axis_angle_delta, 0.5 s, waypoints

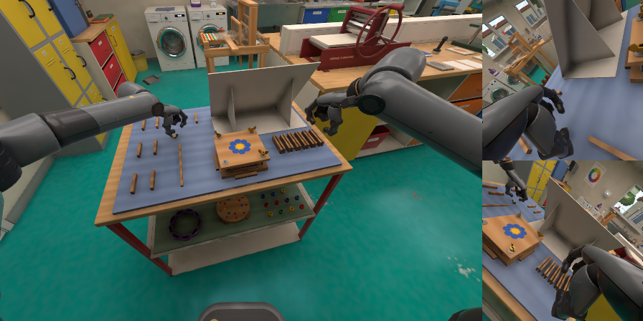R 574 -240 189, 1 0 -100, 92 39 0, 17, tips 17 23 108, 26 70 109, 6 44 74, -13 40 66. L 736 257 61, 1 0 -100, -92 40 -1, 16, tips 17 -24 108, 26 -68 109, 6 -44 74, -13 -40 67. Base. Head 0 47. Camera 130 -1 522, 68 -1 -73, -1 -100 0

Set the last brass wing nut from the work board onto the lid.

right position: 0.0 0.0 0.0; gripper: 1.8; thumb: 0.0 0.0 0.0; index: 0.0 0.1 0.0; middle: 0.0 0.0 0.0; ring: 0.0 0.0 0.0
left position: 1.6 4.1 -1.2; rotation: -0.08 0.06 0.99 8.6; gripper: 1.6; thumb: 0.0 0.0 0.0; index: 0.0 0.0 0.0; middle: 0.0 0.0 0.0; ring: 0.0 0.0 -0.1
base: 0.0 0.0 0.0
head: 0.1 0.0
